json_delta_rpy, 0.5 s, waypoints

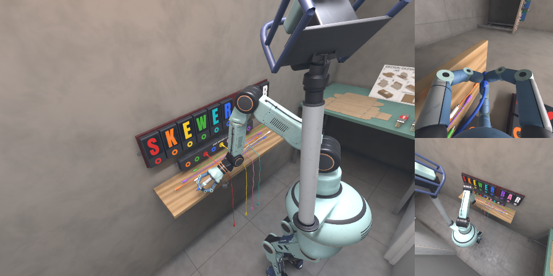R 378 372 865, 18 89 -42, 46 30 84, 7, tips 0 -10 131, 10 5 131, -11 7 132. Base. Camera -244 711 1661, 68 -47 -56, -62 -78 -10

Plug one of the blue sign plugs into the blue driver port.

{"arm": {"position": {"x": 26.3, "y": -1.7, "z": 120.5}, "rotation": {"roll": 5.0, "pitch": 3.9, "yaw": -4.3}, "grip": 0.00, "thumb": {"thumb_x": 0.0, "thumb_y": 11.9, "thumb_z": -9.2}, "index": {"index_x": -16.8, "index_y": -9.2, "index_z": -14.6}, "middle": {"middle_x": 17.0, "middle_y": -10.3, "middle_z": -15.1}}, "base": {"forward": 0.2, "left": 0.0, "turn_left": 0.0}}
